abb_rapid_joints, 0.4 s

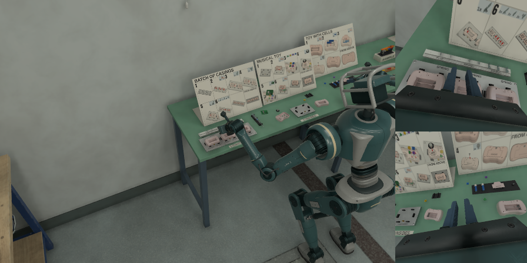R joints 68 95 -63 129 -117 44 40, 473 -356 972, 82 13 -56, 15 -99 -1, 16. L joints 20 37 26 100 -139 86 -13, 521 515 888, 74 3 -67, 3 -100 -1, 22. Torso joints 286. Base. Camera -792 1158 2242, 68 -25 -68, -40 -92 -6
T_ROB_R: MoveAbsJ [68.3,94.5,-63.2,129.2,-116.7,44.5,39.6], vmax, fine, tool0;
T_ROB_R: g_MoveTo 16.0;
T_ROB_L: MoveAbsJ [19.9,36.7,26.0,99.7,-139.0,85.8,-13.4], vmax, fine, tool0;
T_ROB_L: g_MoveTo 22.0;
Set_torso [286.4];
Set_base [0.0,0.0,0.0];

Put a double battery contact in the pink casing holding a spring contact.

T_ROB_R: MoveAbsJ [68.3,94.5,-63.1,129.2,-116.6,44.6,39.5], vmax, fine, tool0;
T_ROB_L: MoveAbsJ [23.4,28.6,16.5,101.0,-147.2,77.9,-8.8], vmax, fine, tool0;
Set_base [0.1,-0.1,0.0];
